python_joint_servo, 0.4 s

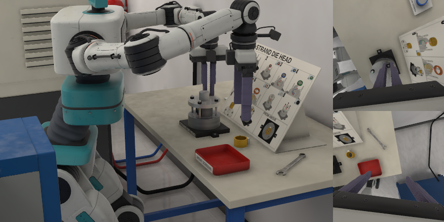R joints 109 57 -93 90 -80 103 -146, 479 -345 224, 0 0 -100, 0 -100 0, 128. L joints 91 36 -85 106 92 -95 168, 432 131 123, 0 0 -100, 99 13 0, 14. Torso joints 287. Base. Camera 255 -1767 706, 1 95 -32, 100 -2 -2
right.servo_j([1.902, 0.995, -1.619, 1.565, -1.389, 1.801, -2.554])
right.gripper.move(0.128)
left.servo_j([1.586, 0.623, -1.492, 1.851, 1.605, -1.652, 2.935])
left.gripper.move(0.014)
torso.move(0.287)
base.move(0.000, 0.000, 0.000)

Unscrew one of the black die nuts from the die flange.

right.servo_j([1.903, 0.994, -1.618, 1.565, -1.388, 1.802, -2.554])
left.servo_j([1.587, 0.623, -1.493, 1.851, 1.606, -1.652, 2.936])
left.gripper.move(0.029)
